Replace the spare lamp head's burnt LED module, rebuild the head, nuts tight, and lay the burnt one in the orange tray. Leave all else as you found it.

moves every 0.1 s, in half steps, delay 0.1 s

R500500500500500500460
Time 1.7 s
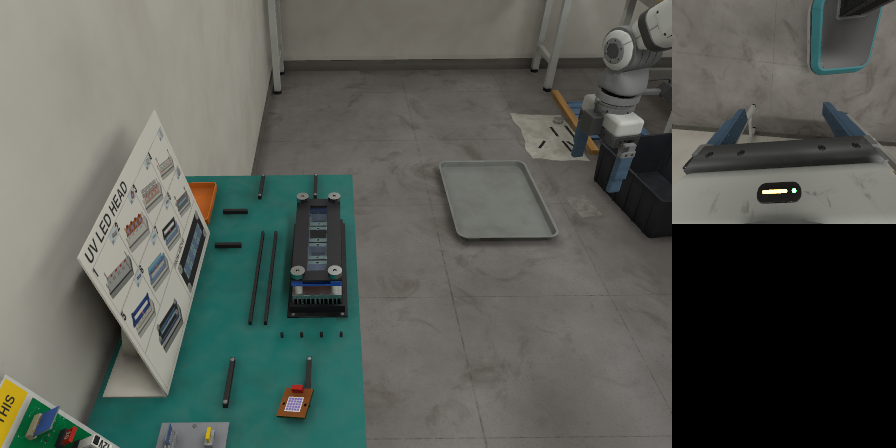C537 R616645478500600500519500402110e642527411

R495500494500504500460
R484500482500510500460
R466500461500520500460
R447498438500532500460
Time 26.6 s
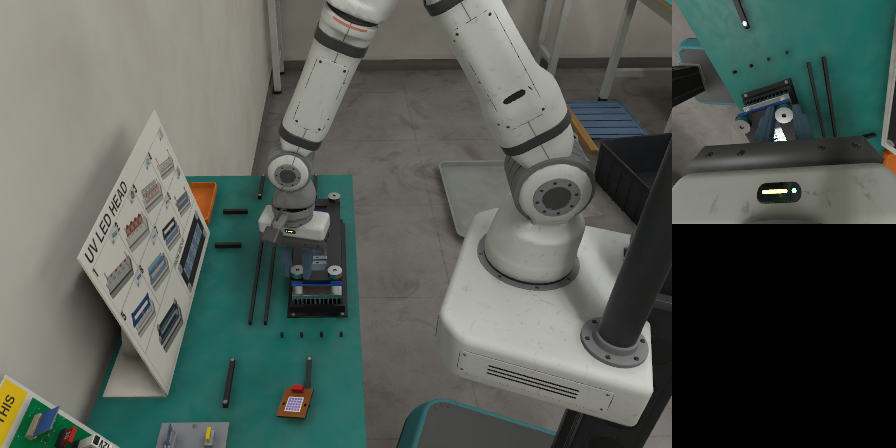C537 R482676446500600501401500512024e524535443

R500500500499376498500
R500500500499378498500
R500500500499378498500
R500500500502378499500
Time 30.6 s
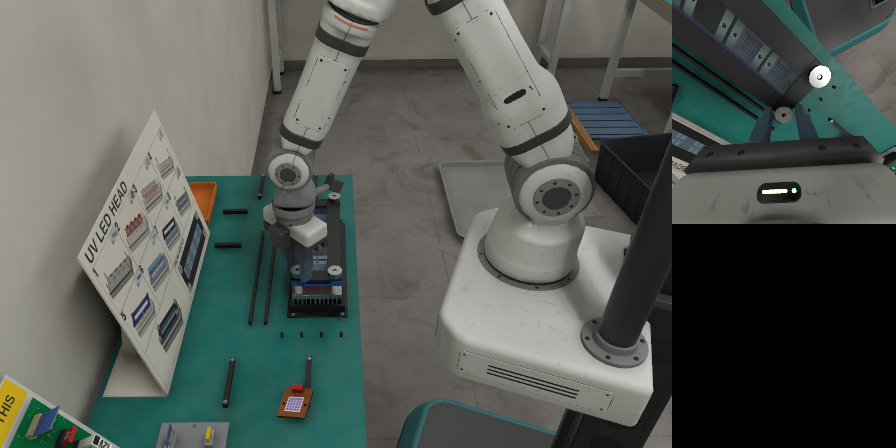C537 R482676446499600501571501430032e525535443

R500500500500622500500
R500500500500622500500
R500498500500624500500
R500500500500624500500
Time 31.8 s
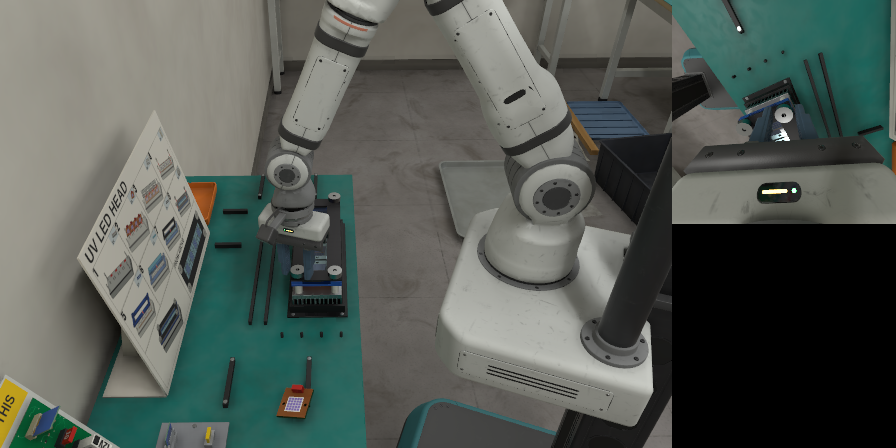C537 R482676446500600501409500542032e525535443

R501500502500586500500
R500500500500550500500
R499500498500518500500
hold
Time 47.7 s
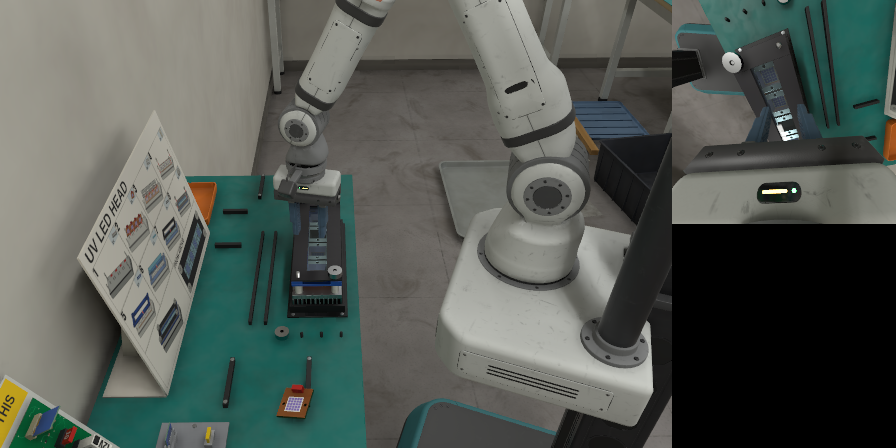C537 R488669470500600500406500533038e533532454

R539498619503616500500
R536498606503616500500
R529502589500614500500
R519508562500610500500
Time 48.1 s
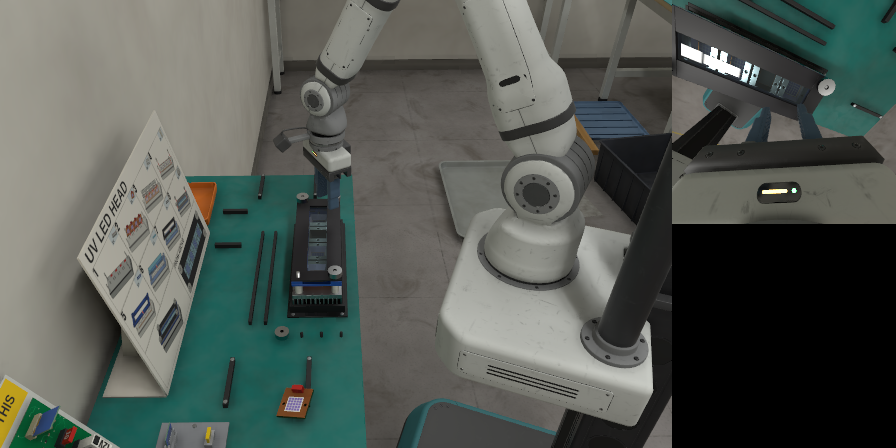C537 R495669494500600500462500593038e537533466

R511516538502602499500
R504524517503576500500
R501530504503548500500
R501526502502524499500
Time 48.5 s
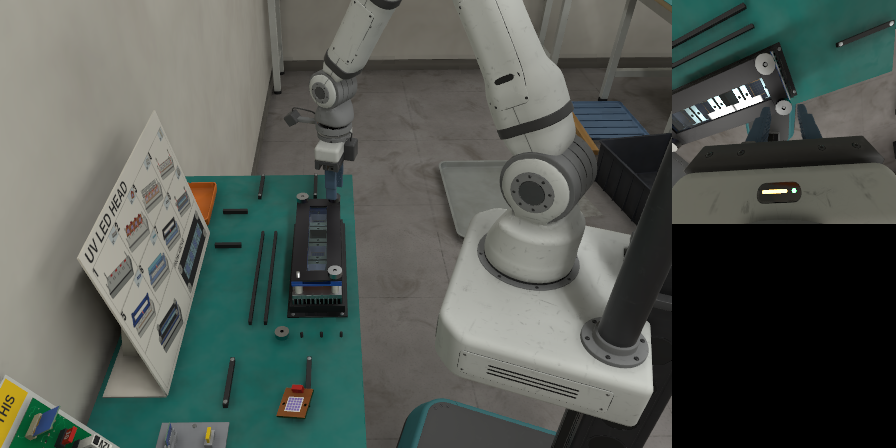C537 R498672503500600500532500595038e537535472

R500518500
hold
hold
R502500499
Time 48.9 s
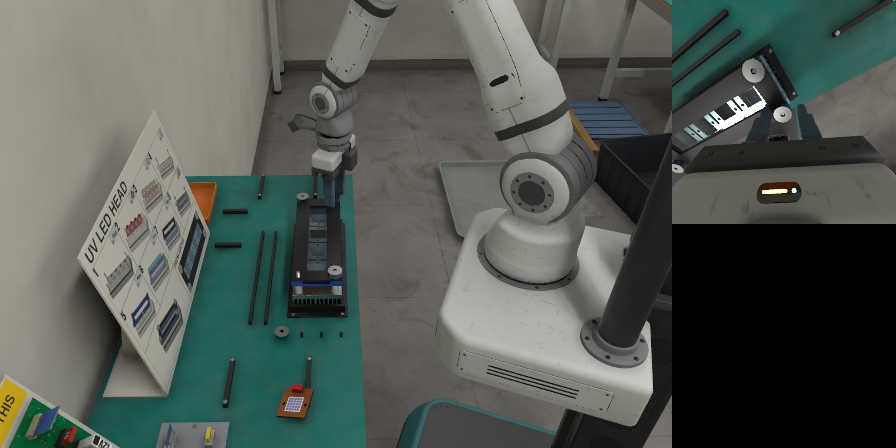C537 R498676503500600501542499591038e534537474

hold
R500500500
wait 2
R499500498498484501462
R499500498498462501500
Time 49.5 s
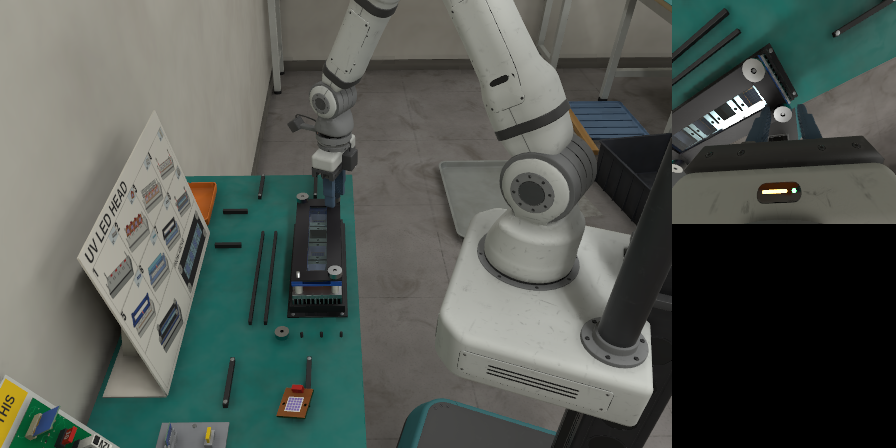C537 R498676503500600501541499591038e534537474

R499500498500426500500
R499500498500396500500
R500500500500382500500
R500500500500378500500
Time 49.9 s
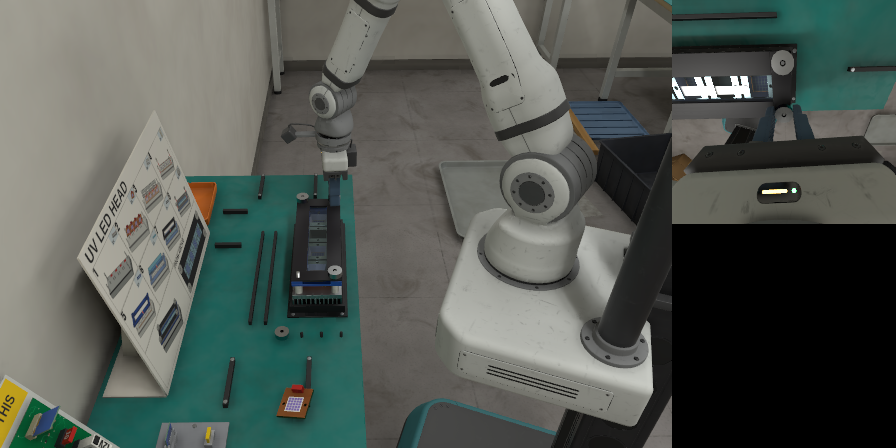C537 R498676503500600501482499598025e534537474

R500500500500376500500
R500500500499376498500
R500500500499378498500
R500500500499378498500
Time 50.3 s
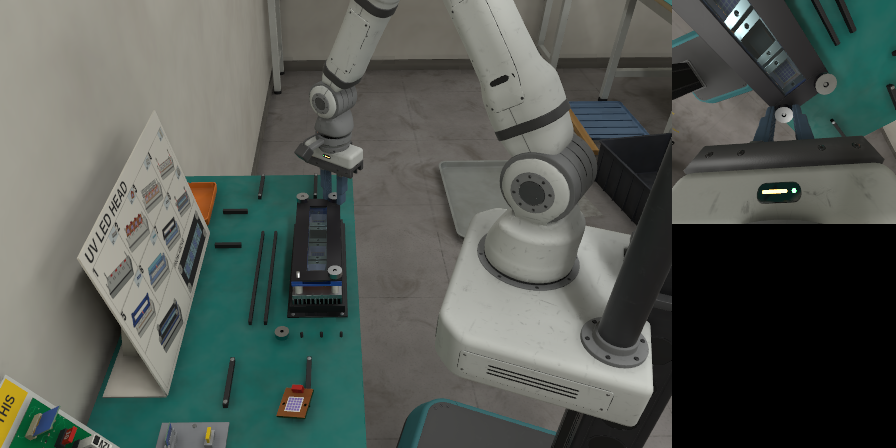C537 R498676503500600500412499547024e534537474

R500500500499376498500
R500500500499376498500
R500500500499378498500
R500500500500378500500
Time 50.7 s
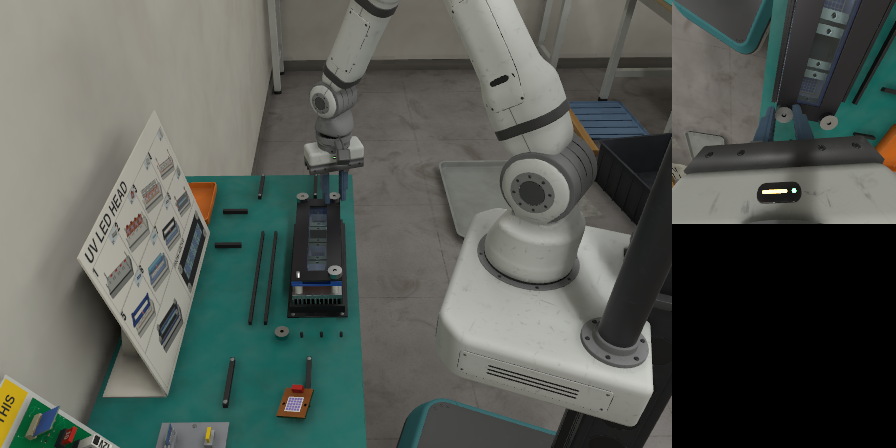C537 R498676503500600500408500461024e534537474

R500500500500378500500
R500500500500376500500
R500500500500376500500
R500500500500378500500
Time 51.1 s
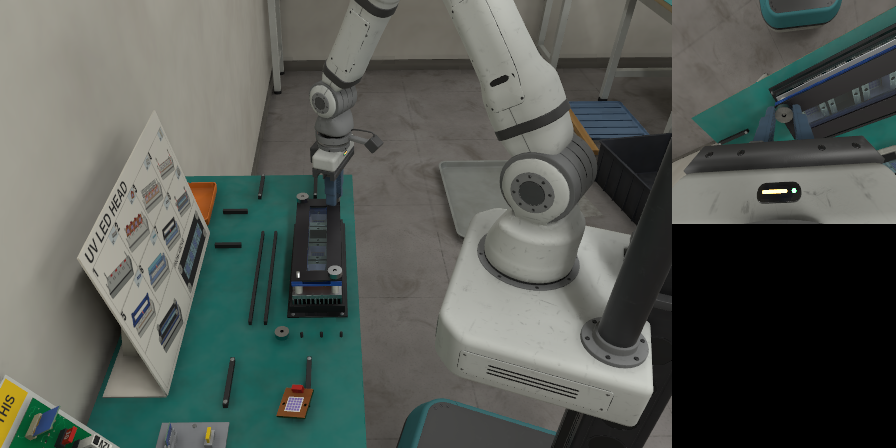C537 R498676503500600500474500404024e534537474

R500500500500378500500
R500500500500378500500
R500500500500376500500
R500500500500376500500
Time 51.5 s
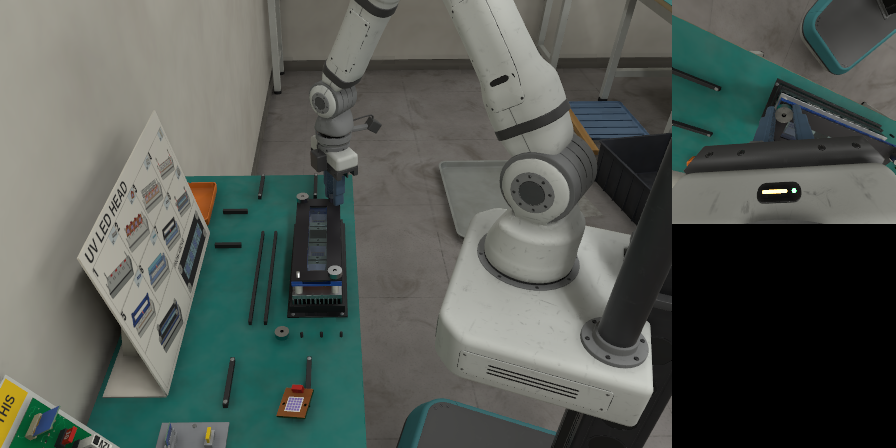C537 R498676503500600500549500413024e534537474

R500500500500378500500
R500500500500378500500
R500500500500378500500
R500500500500380500500
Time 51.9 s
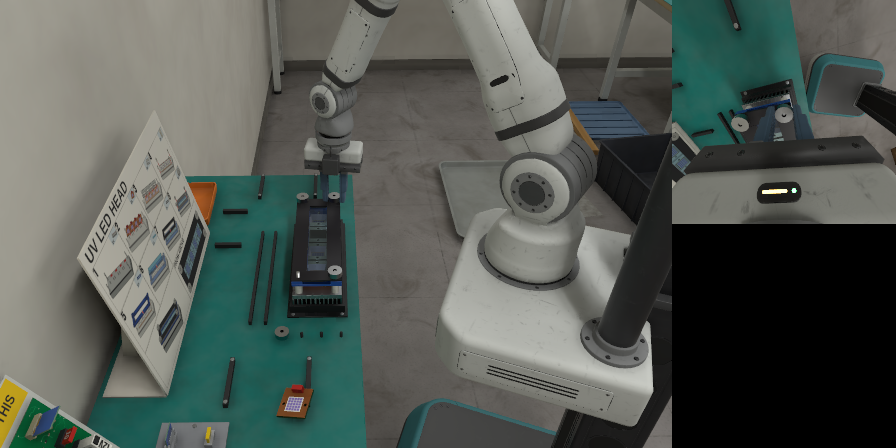C537 R498676503500600500600500495024e534537474

R500500500500394500500
R500500500500414500500
R500500500500448500500
hold
